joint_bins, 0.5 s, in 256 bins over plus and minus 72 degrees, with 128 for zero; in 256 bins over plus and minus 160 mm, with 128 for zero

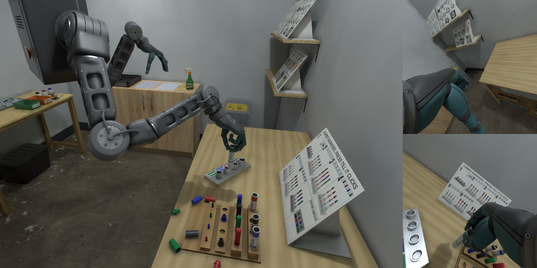R joints -18 35 18 116 9 -81 52, 412 -525 231, 0 -1 -100, 61 -79 0, 14, tips 15 32 124, 24 61 125, 6 61 124, -10 42 56. L joints 20 -7 -27 128 -15 -115 18, 454 70 421, 0 0 -100, -100 0 0, 96, tips 15 12 123, 21 -106 124, 4 -106 125, -13 -107 122. Torso joints 568. Camera -189 -1026 669, 59 67 -44, 76 -65 2

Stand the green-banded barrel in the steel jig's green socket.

132 126 106 123 122 144 124 0 128 128 128 128 128 128 128 128 128 128 128 128 128 128 128 128 128 128 128 255 128 128 128 128 128 128 128 128 128 128 128 128 128
